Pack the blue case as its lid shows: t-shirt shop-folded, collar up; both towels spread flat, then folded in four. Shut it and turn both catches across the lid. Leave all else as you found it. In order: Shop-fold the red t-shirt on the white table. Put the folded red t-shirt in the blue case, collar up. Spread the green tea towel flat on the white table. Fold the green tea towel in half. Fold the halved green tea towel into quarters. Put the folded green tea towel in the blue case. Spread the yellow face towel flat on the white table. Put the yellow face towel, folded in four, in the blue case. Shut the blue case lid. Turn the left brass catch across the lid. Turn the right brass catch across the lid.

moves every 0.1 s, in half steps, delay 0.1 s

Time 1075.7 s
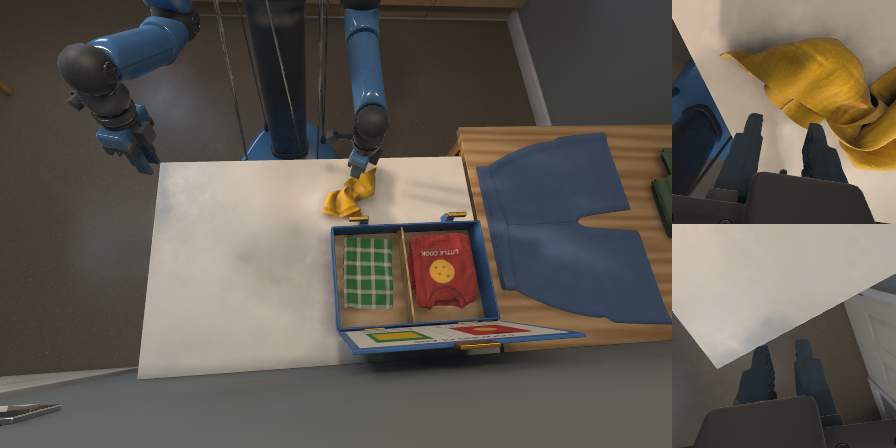C572 R411671337501598479480480404020e420651420 L531722366499600500457500410035e525648444

L508500504500526500500
L508500504500526500500
L508498504499528498500
L508498504499530498500
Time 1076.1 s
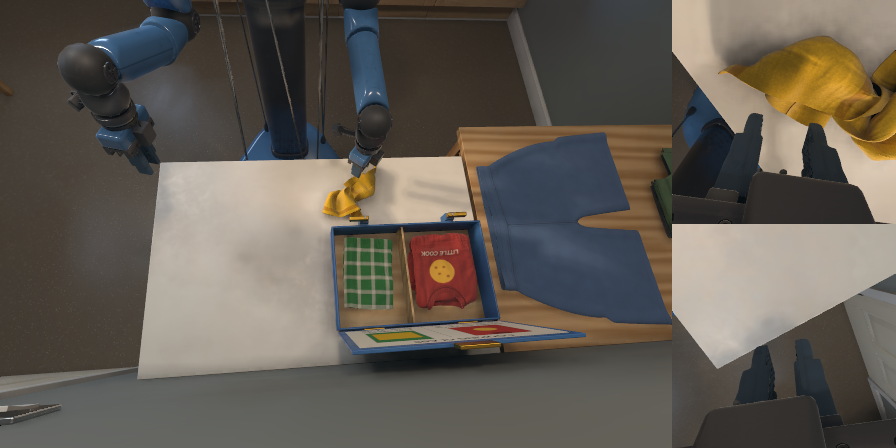C572 R411671337501598479480480404020e420651420 L533722366499600500440500420035e524648444

L508500504500532500500
L509500503500532500500
L509500503500534500500
L509498503500534500500
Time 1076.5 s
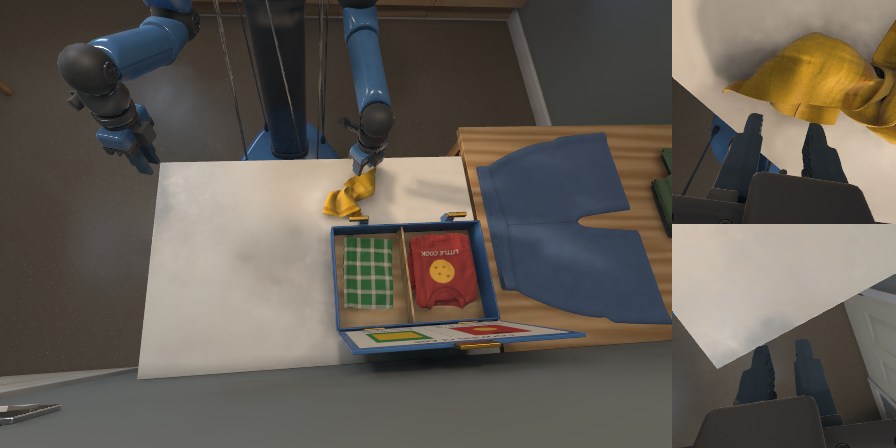C572 R411671337501598479480480404020e420651420 L535722367500600500422500437035e523647445

L509498503500534500500
L510500505500534500500
L510500505500536500500
L509498503500536500500
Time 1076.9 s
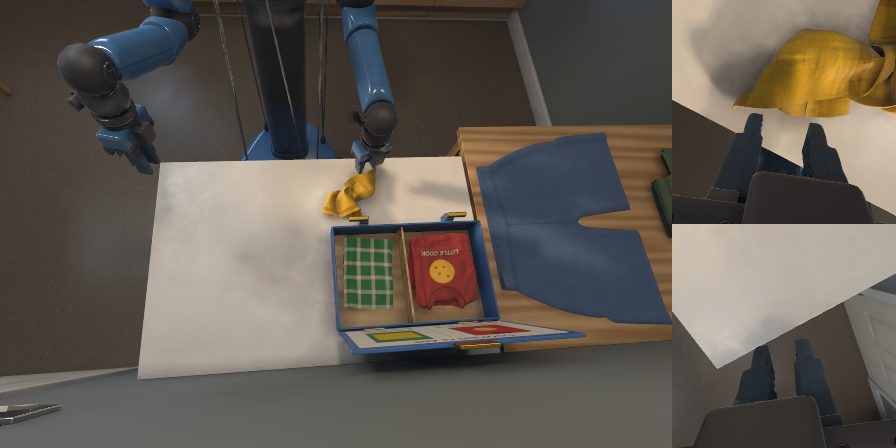C572 R411671337501598479480480404020e420651420 L537722368500600500408500460035e522647445

L509498503500536500500
L510500505500536500500
L508500506500534500500
L508500504500534500500
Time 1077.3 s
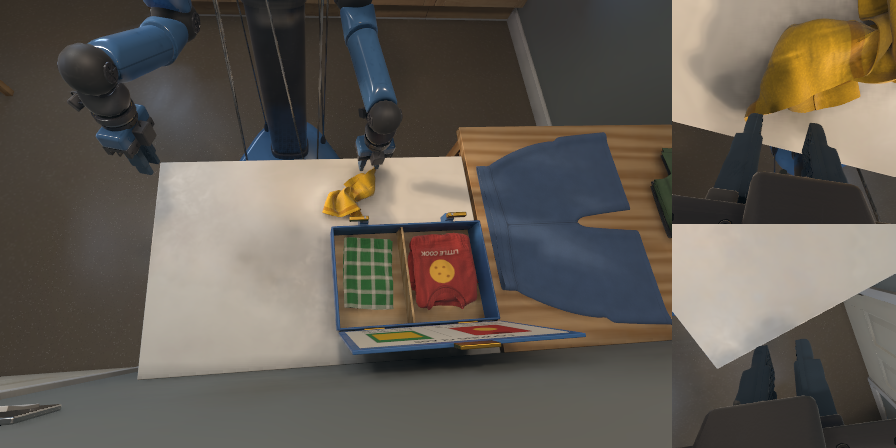C572 R411671337501598479480480404020e420651420 L539722369500600500401500486035e521647445

L509500503500534500500
L509500503500532500500
L509498503500532500500
L508498504500530500500
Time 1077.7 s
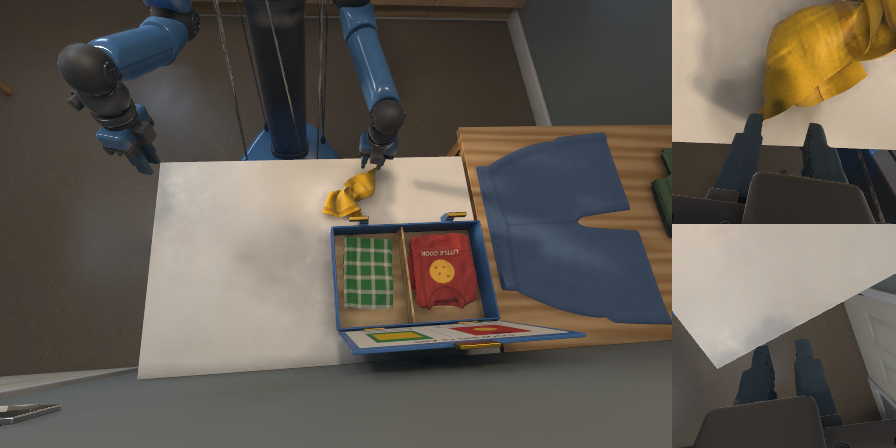C572 R411671337501598479480480404020e420651420 L541722370499600500401499512035e520647445

L508500504500528500500
L508500504500528500500
L508500504500526500500
L506500505500524500500
